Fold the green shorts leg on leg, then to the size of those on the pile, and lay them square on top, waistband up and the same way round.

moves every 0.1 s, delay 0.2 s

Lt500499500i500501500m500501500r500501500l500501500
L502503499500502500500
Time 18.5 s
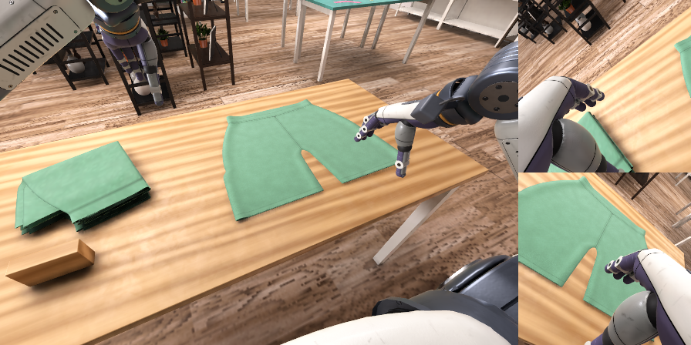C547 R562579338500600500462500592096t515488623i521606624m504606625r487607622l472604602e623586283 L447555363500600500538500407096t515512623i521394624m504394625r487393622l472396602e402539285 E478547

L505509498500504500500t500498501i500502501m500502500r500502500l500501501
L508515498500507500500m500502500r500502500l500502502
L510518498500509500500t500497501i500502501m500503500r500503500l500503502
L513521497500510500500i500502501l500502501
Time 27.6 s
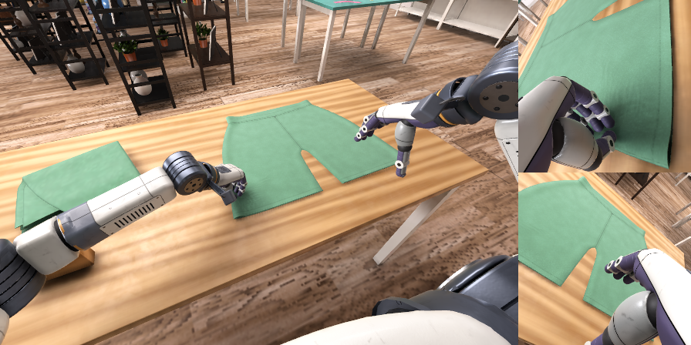C547 R562579338500600500462500592096t515488623i521606624m504606625r487607622l472604602e623586283 L483633352504600506439507421005t516458620i521440623m504436624r488439622l472437609e402587277 E478547

Lt503480489i499512495m500509497r500502500l500502500
Lt503480488i499514494m500508497
Lt504481489i499516493m501506498r500503500l501502500
Lt504481489i499518493m501505499l501502500
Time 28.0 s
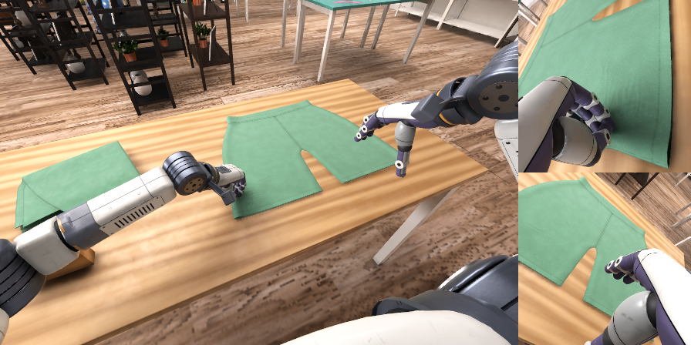C547 R562579338500600500462500592096t515488623i521606624m504606625r487607622l472604602e623586283 L483633352504600506439507421000t516448617i521442623m504443622r488440622l472439609e402587277 E478547

Lt500516508i501498502m500498504
Li502500502m500499503
Li502501501
Lt501493498i501504498m500502499r500504500l500504500
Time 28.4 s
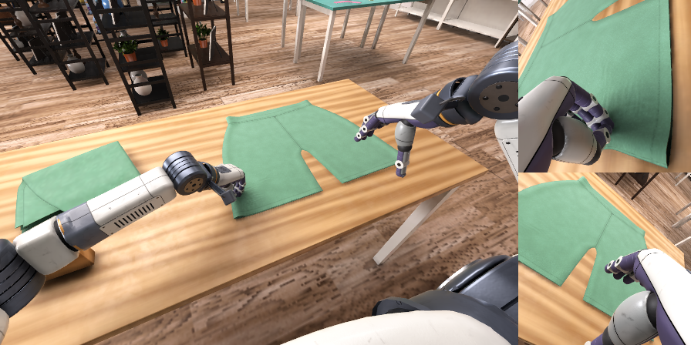C547 R562579338500600500462500592096t515488623i521606624m504606625r487607622l472604602e623586283 L483633352505600506439507421000t515452620i520442625m504444624r488443622l473441609e402587277 E478547

Lt503478490i500511495m500506497
Lt505466481i499517492m500509496
Lt506468480i499518492m500509496
hold
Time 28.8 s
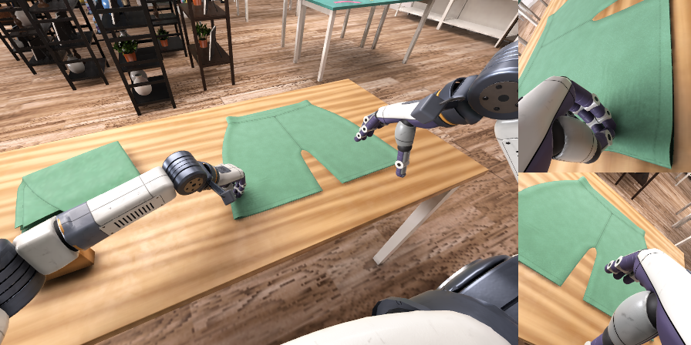C547 R562579338500600500462500592096t515488623i521606624m504606625r487607622l472604602e623586283 L483633352504600506439507421000t515451621i521444624m504446623r488446622l473444609e402587277 E478547

Lm501508496
Lt498524513i497492505m500498504r500505500l500503500
Lt498526516i497491506m500497505l500504500
Lt498523514i497495505m500498504r500505500l500504500
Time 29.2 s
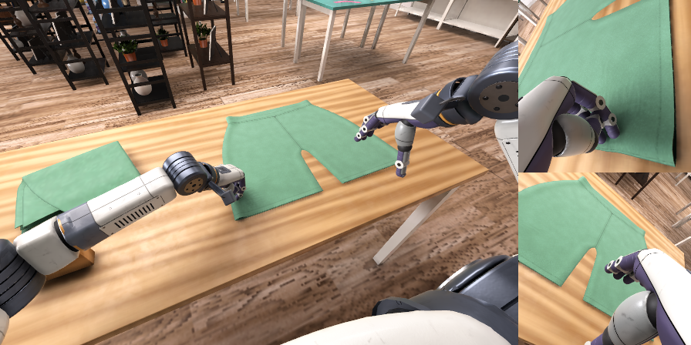C547 R562579338500600500462500592096t515488623i521606624m504606625r487607622l472604602e623586283 L483633352504600505439507421000t517431611i524454621m504453621r488448622l473446609e402587277 E478547

Lt500519511i498500502m500500502l500504500
Li499504499
Lt502511504i498510496m500501499
Lt504493496i496521491m501507497
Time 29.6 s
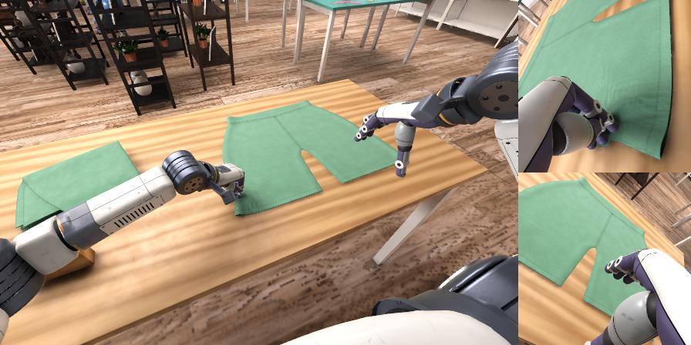C547 R562579338500600500462500592096t515488623i521606624m504606625r487607622l472604602e623586283 L483632352505600506439507421000t514434617i523446627m504454624r488452622l472450609e402587277 E478547

L500500500500500500500t506481486i495527487m502511494
Lt506480487i495525487
hold
Lt507481486
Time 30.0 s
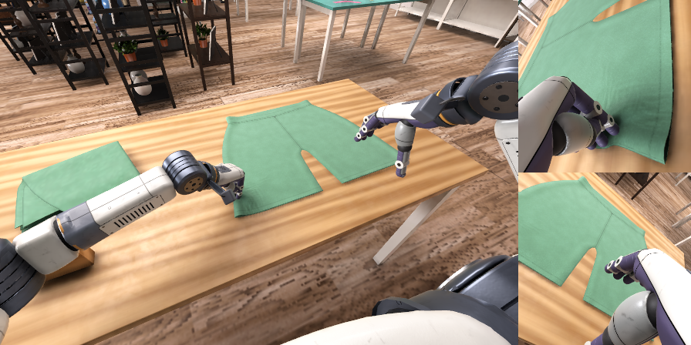C547 R562579338500600500462500592096t515488623i521606624m504606625r487607622l472604602e623586283 L483632352505600506439508421000t513434616i522450625m504457623r488453622l472451609e402587277 E478547

hold
hold
hold
Lt507481487
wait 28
L500498500499500501500t507483488i496522489m501507496
L501496500t505496497i497514493m501502498r500498500l500498501
L501494501498500501500t502519506i498500498m499491501r499492500l500492501
L501494501498500501500t501525509i499500500m499490503r500495500l500495500
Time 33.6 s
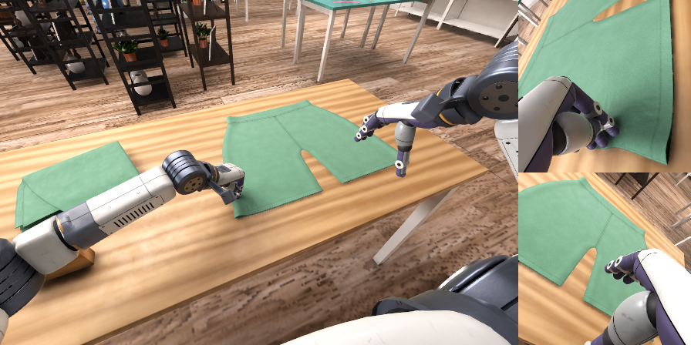C547 R562579338500600500462500592096t515488623i521606624m504606625r487607622l472604602e623586283 L483632352504600505439507421000t513433616i522450625m504457623r488453622l472451609e402587277 E478547

L501494501498500502500t502529509i498493499m499488502r500492500l500491500
L501495501498500502500t501529510i500492501m499487505l500495500
L501496501t501532511i501487501m499485505r500493500l500494500
L501498501499500501500t500531512i501487502m498485506r500497500
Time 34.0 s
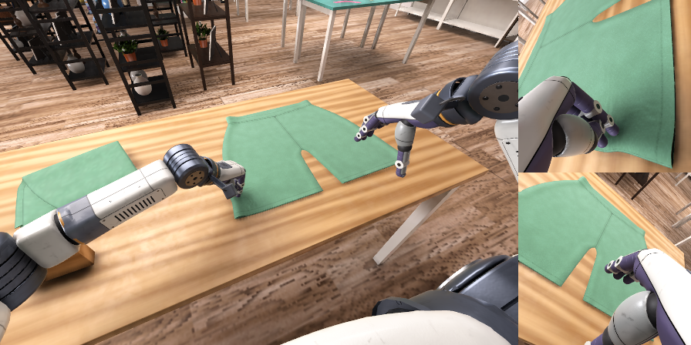C547 R562579338500600500462500592096t515488623i521606624m504606625r487607622l472604602e623586283 L483630352503600503439504421000t514435614i522451625m505458620r488446622l472444609e403585279 E478547

L501499500t499535513i502482503m498482506r500494500l500494500
L502499500t499533513i502485503m498484506r500499500l500498500
L502499500t499536513i503478503m498478506r500494500l500494500
L502498501t498535514i503483504m497481507r500499500l500499500
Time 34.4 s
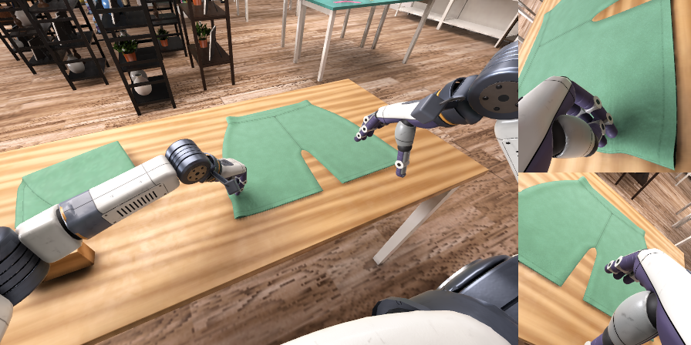C547 R562579338500600500462500592096t515488623i521606624m504606625r487607622l472604602e623586283 L483629352501600501439501421000t514436613i521454620m504457618r488439622l472437609e404584280 E478547

L502499501t498539514i503476504m498476507r500493500l500493500
L502499501t497533510i502487502m498488504r500499500l500499500
L502499501t499526503i500486501m498487501r500494500l500492500
L503499501t500506499i499498501m500498500r500499500l500499500
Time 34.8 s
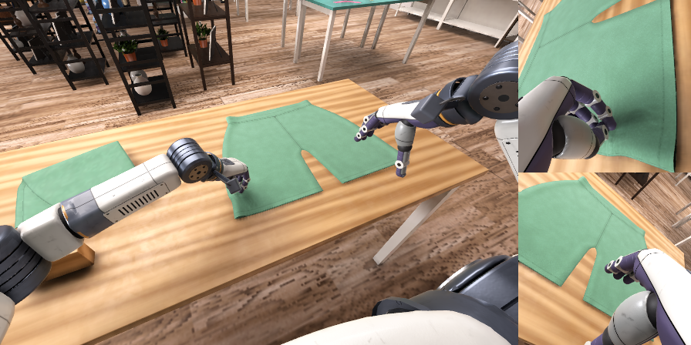C547 R562579338500600500462500592096t515488623i521606624m504606625r487607622l472604602e623586283 L484628352501600501439501421001t513455623i524439622m502439623r487434622l472433610e405583281 E478547

L503499501t501510499i499492501m500491500r500493500l500492500
L503500502t502503499i498498501m501498500r500497500l500498500
L503500502t502509499i498492501m500491500r500493500l500492499
L503500501t501504500i499497501m502496501l500496499
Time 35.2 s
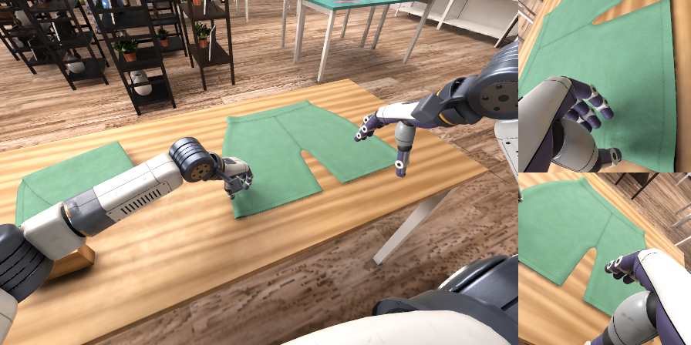C547 R562579338500600500462500592096t515488623i521606624m504606625r487607622l472604602e623586283 L485628353501600501439501421034t512478626i524428624m501429625r487429622l472427610e406583281 E478547

L502499501t501507500i499493501m502492501r500491500l501493500
L502500501m501496500r500494500l500495500
L503500501t501505499i499495500m501495500r500494500l500494500
L503501501t501504499i499497500m501497500r500496500l500496500
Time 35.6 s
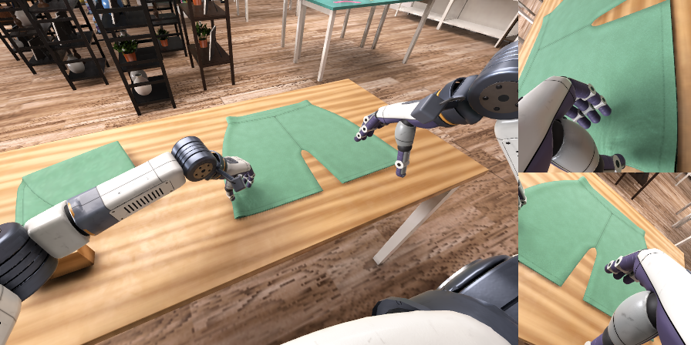C547 R562579338500600500462500592096t515488623i521606624m504606625r487607622l472604602e623586283 L487628353501600501439501421052t514487625i522419625m503419625r487420622l472418609e407583282 E478547

L503501501t501504499i500497500m501496500r500496500l500496500
L503501501t500505500i500496500m500495500r500495500l500496500
L503501501l501498500
L503501501t500504500i500496500m500496500r500496500l501497499
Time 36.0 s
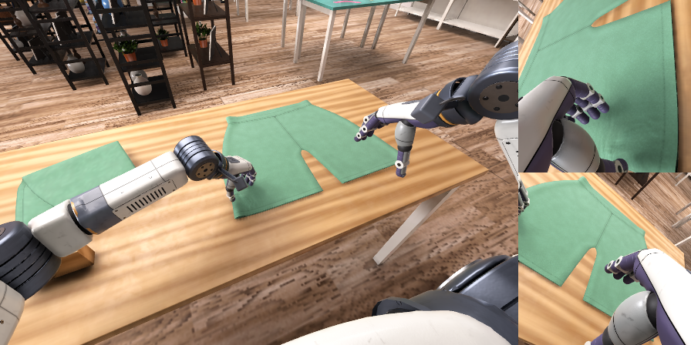C547 R562579338500600500462500592096t515488623i521606624m504606625r487607622l472604602e623586283 L488628354501600501439501421061t515491624i521415625m504415625r487415622l472412609e408583282 E478547

L502502501l500498499
L501502501
L500502501
L500502500
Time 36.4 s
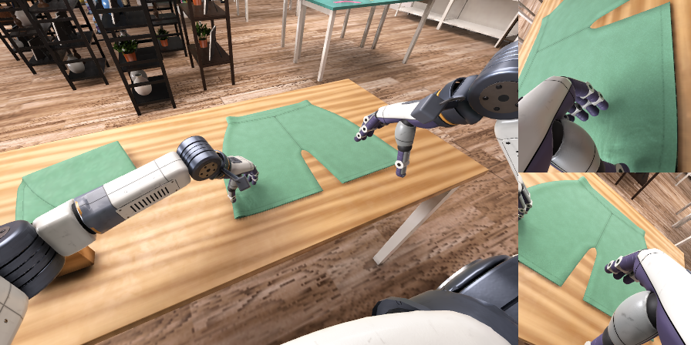C547 R562579338500600500462500592096t515488623i521606624m504606625r487607622l472604602e623586283 L489629354501600501439501421071t515496624i521410625m504410625r487410622l473410609e409584283 E478547

L500503500
L500504500
L500505500
L500505500
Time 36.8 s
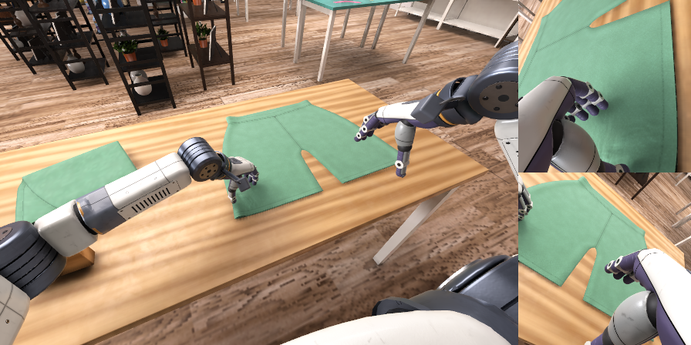C547 R562579338500600500462500592096t515488623i521606624m504606625r487607622l472604602e623586283 L489630354501600501439502421071t515496624i521410625m504410625r487409622l473411609e409584283 E478547

L500505500
L500505500
L500505499
L500505500
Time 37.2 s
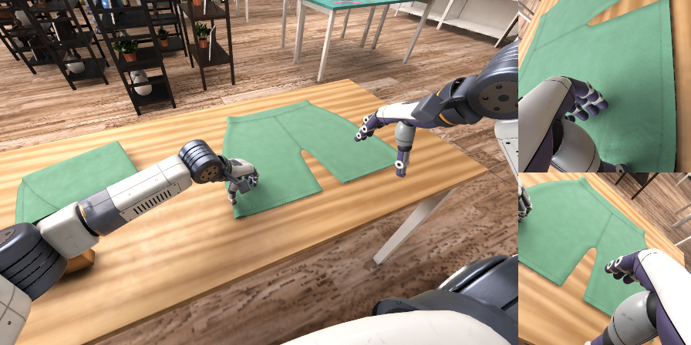C547 R562579338500600500462500592096t515488623i521606624m504606625r487607622l472604602e623586283 L489631354501600501439501421071t515496624i521410625m504410625r487409622l473411609e409585282 E478547

hold
hold
L500503500
hold
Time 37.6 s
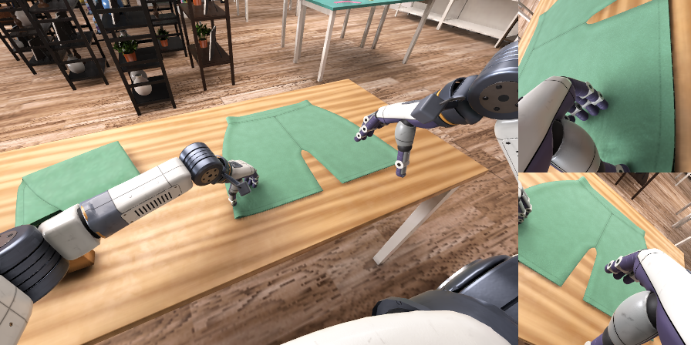C547 R562579338500600500462500592096t515488623i521606624m504606625r487607622l472604602e623586283 L489632355501600502439502421072t515497624i521410625m504410625r487409622l473411609e409586282 E478547

Li500499500
Lt500495500i500503500m500501500r500507500l499503500
Lt500490500i500505500m500502500l499503500
Lt501485500i500508500m500504500l500501499
Lm500505500r500503500l500499499
Lt501490500i500507500m500506500r500504500l499500498
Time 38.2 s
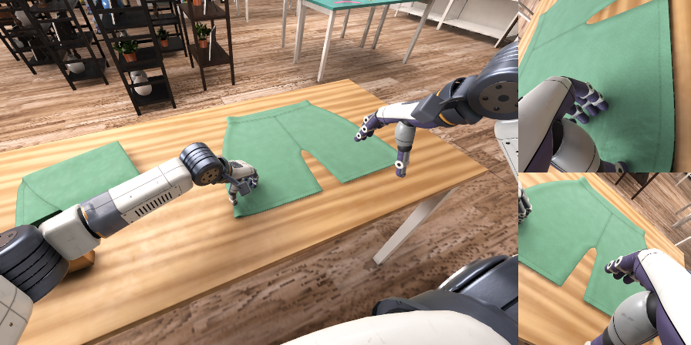C547 R562579338500600500462500592096t515488623i521606624m504606625r487607622l472604602e623586283 L489632354501600502439502421065t515492624i521413625m504411625r487416622l473417611e410586282 E478547

Lt500495500m500506500r500505500l499502498
Lt500498500
Lt500502500i500501500m500503500r500500499l500498499
Lt500506500i500499500m500501500r500497500l500496500
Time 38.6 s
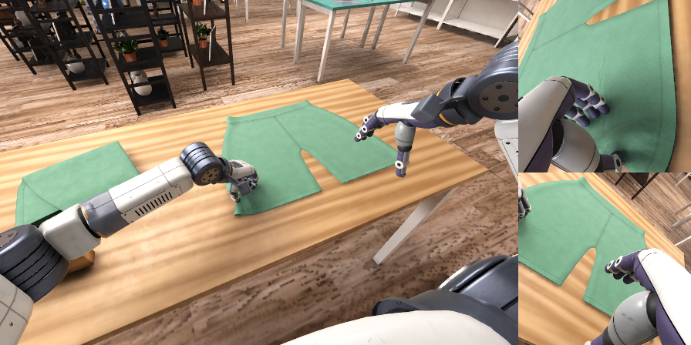C547 R562579338500600500462500592096t515488623i521606624m504606625r487607622l472604602e623586283 L489632355501600502439502421050t515482624i521419625m504416625r487421622l473420609e410586282 E478547

Lt500507500i500498500r500496500
Lt500507500l500497500
Lt500506500i500498500m500502500
Lt500497500i500501500m500501500r500505500l500505500
Lt500490500i500504500m500502500
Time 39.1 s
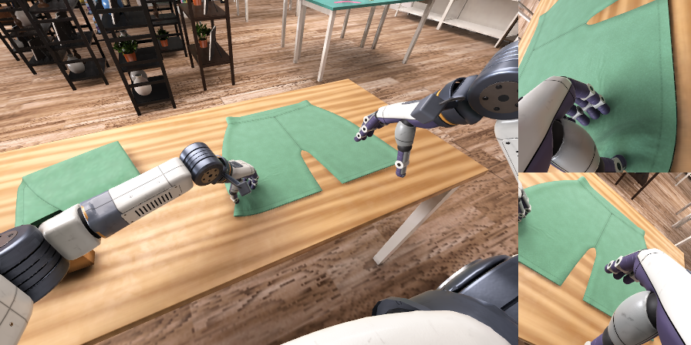C547 R562579338500600500462500592096t515488623i521606624m504606625r487607622l472604602e623586283 L489632355501600502439502421055t515487624i521418625m504416625r487417622l473415609e410586282 E478547

Lt501485499i500507500m500503500
Lt501486499m500504500
Lt501490499i500507500m500505500r500502500l500502500
Lt500494499i500508499m500506500r500504500l500504500
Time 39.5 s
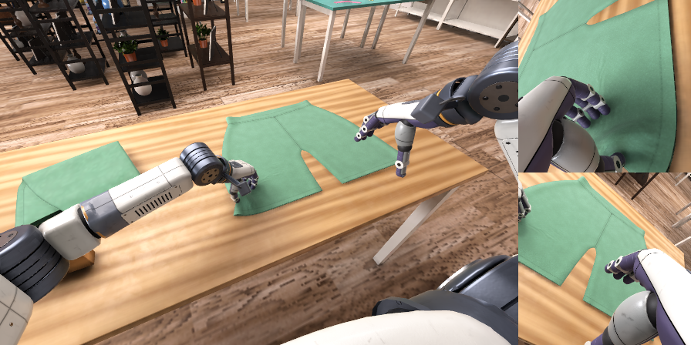C547 R562579338500600500462500592096t515488623i521606624m504606625r487607622l472604602e623586283 L489632355501600502439502421045t515478624i521421625m504417625r487422622l473420609e410586282 E478547

Lt500495499i500508499m500506500r500505500l500505500
Lm500505499r500505500l500505500
Lt500496499i500506499m500505499r500504500l500504500
Lt500496500i500505500m500505500r500503500l500503500
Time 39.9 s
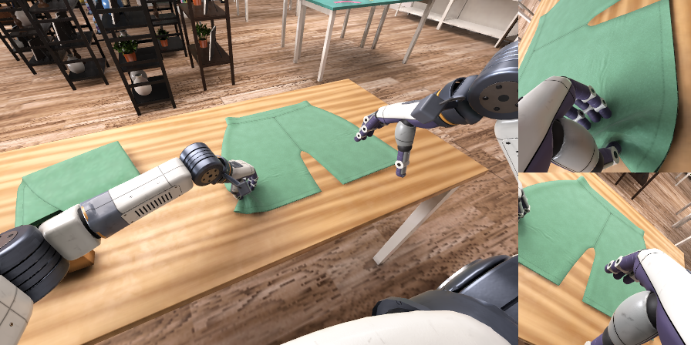C547 R562579338500600500462500592096t515488623i521606624m504606625r487607622l472604602e623586283 L489632355501600502439502421032t516471623i521426625m504421625r487426622l473424609e410586282 E478547

Lt500496500i500505500
Lt500497500i500505500m500504500r500502500l500502500
Lt500496499i500506499m500505499r500503500l500503500
Lt500496499m500505500r500504500l500504500
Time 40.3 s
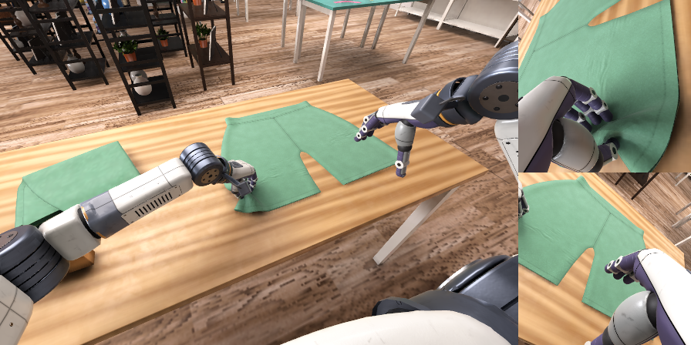C547 R562579338500600500462500592096t515488623i521606624m504606625r487607622l472604602e623586283 L489632355501600502439502421022t516466622i521431625m504425625r487430622l472428609e409586282 E478547

Li499505499m500505500
Lt500498500r500502500l500502500
Lt500498500i500504500m500503500r500502500l500502500
Lt500498500i500503500m500503500r500502500l500502500
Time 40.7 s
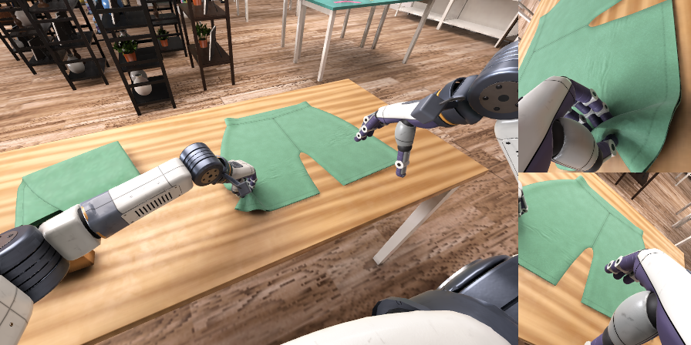C547 R562579338500600500462500592096t515488623i521606624m504606625r487607622l472604602e623586283 L489633355501600502439502421015t516462622i521435624m504429625r487434622l472432609e410586282 E478547

Lt500497500i500503500m500504500r500502500l500502500
Li500503499r500502500l500502500
Lt499500500i500502500m500504500r500502500l500502500
Lt499503501i500501500r500503500l500502500
Lt500504501m500502500l500502500
Lt500501500i500501500m500503500
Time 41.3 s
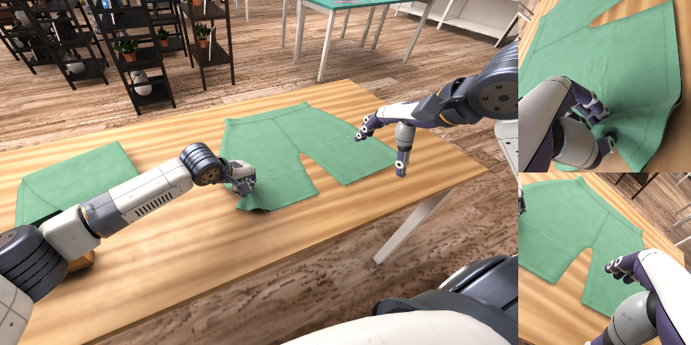C547 R562579338500600500462500592096t515488623i521606624m504606625r487607622l472604602e623586283 L489632355501600502439502421009t516460622i521439624m504432625r487438622l472436609e409586282 E478547

Lt501494498i500504499m500504499
hold
hold
L499502499l500501500
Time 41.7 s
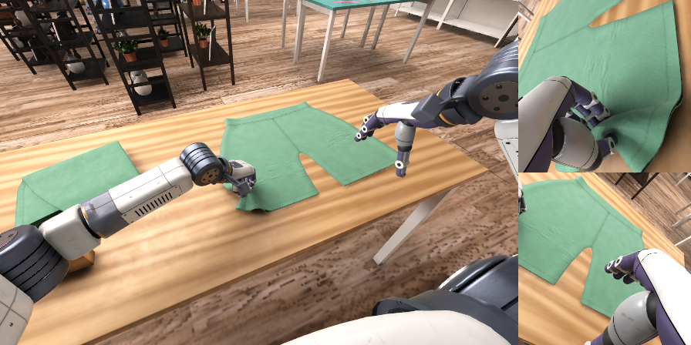C547 R562579338500600500462500592096t515488623i521606624m504606625r487607622l472604602e623586283 L489633355501600502439502421006t516459621i521441624m504435624r487440622l472438609e410586282 E478547

Lr500501500
L499501499t500497499m501502500
hold
L499501500
L499501500i500503499
Lt500497499m500502499
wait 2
L499500500
L499499500
L500498500
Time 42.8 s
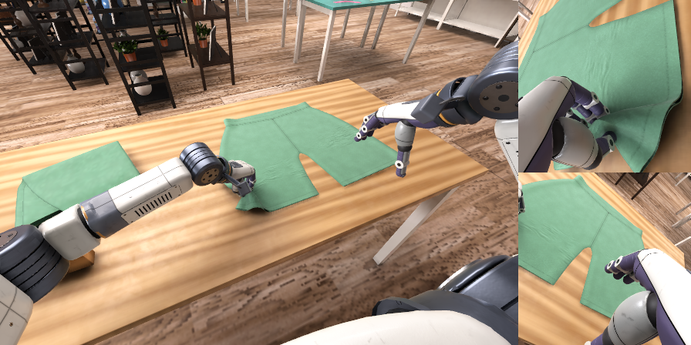C547 R562579338500600500462500592096t515488623i521606624m504606625r487607622l472604602e623586283 L489632354501600501439502421004t516458621i521440624m504437624r487441622l472439609e409586282 E478547

L500497500
L499496498
L496496495
L494497492
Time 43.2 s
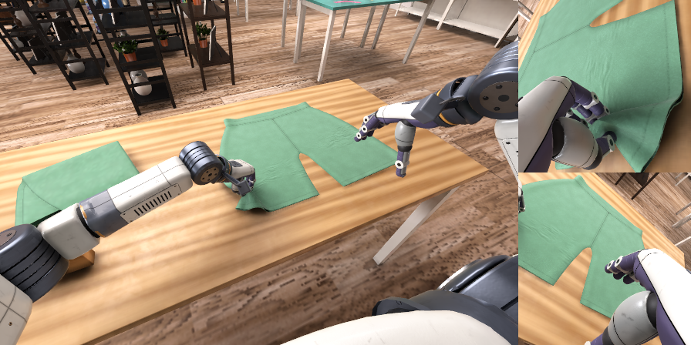C547 R562579338500600500462500592096t515488623i521606624m504606625r487607622l472604602e623586283 L489632354501600501439501421004t516458621i521441624m504437624r487441622l472439609e409585282 E478547

L493497491r500501500
L492498489l500501500
L491499489
L491500488
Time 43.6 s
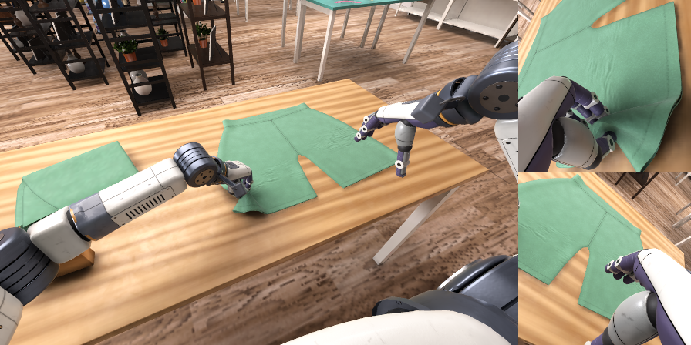C547 R562579338500600500462500592096t515488623i521606624m504606625r487607622l472604602e623586283 L486630351501600501439502421004t516458621i521440624m504437624r487441622l472439609e405585280 E478547

L490499488e486497492
L489499487
L489499486
L489500486
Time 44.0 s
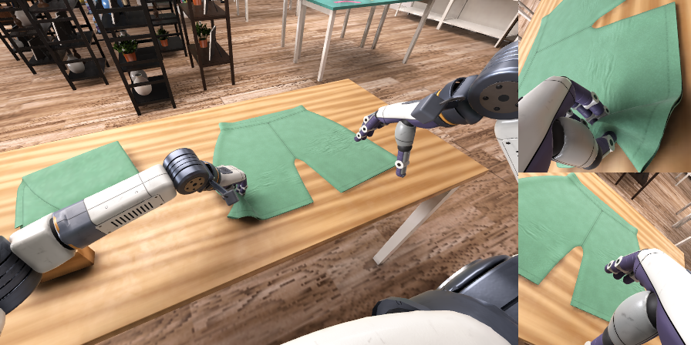C547 R562579338500600500462500592096t515488623i521606624m504606625r487607622l472604602e623586283 L482630346501600501439502421004t516458621i521440624m504437624r487441622l472440609e401585277 E478547

L490500487
L490500487
L491500487
L491500489
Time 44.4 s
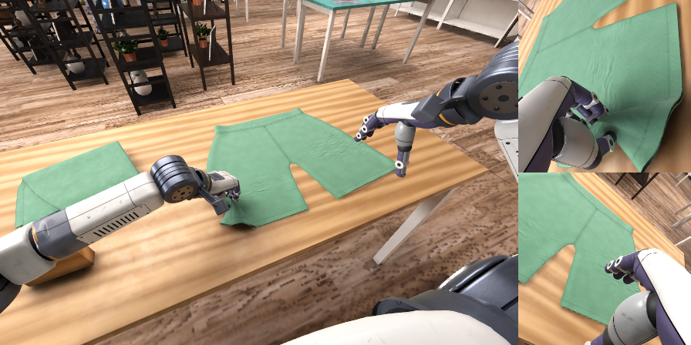C547 R562579338500600500462500592096t515488623i521606624m504606625r487607622l472604602e623586283 L478630340501600502439502421004t516458621i521440624m504437624r487441622l472440609e395585272 E478547

L492500490
L493500491
L495500493
L497500496
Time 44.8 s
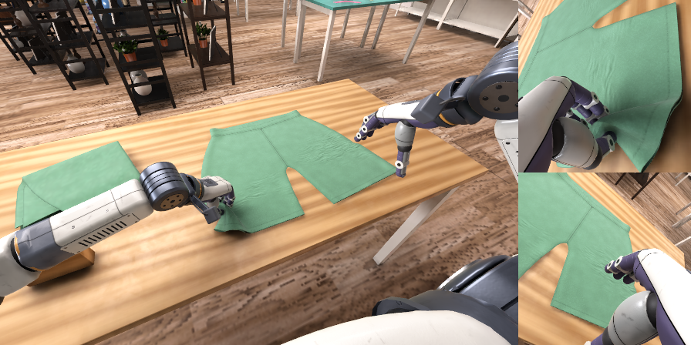C547 R562579338500600500462500592096t515488623i521606624m504606625r487607622l472604602e623586283 L475630336501600501439502421004t516458621i521440624m504437624r487441622l472440609e392586270 E478547

hold
hold
hold
L497500497
L493500493
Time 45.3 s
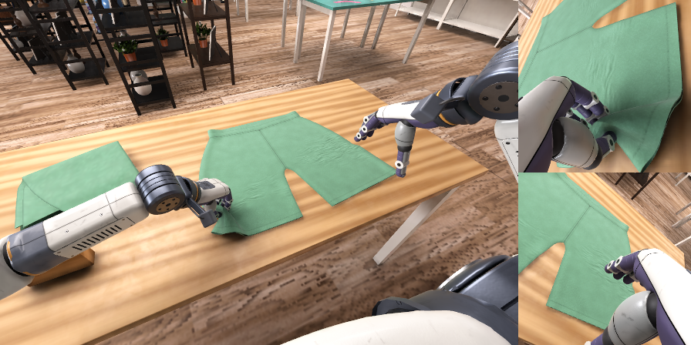C547 R562579338500600500462500592096t515488623i521606624m504606625r487607622l472604602e623586283 L474630335501600501439502421004t516458621i521440624m504437624r487441622l472440609e390586268 E478547

L490500490
L489500488
L489500487
L489500487
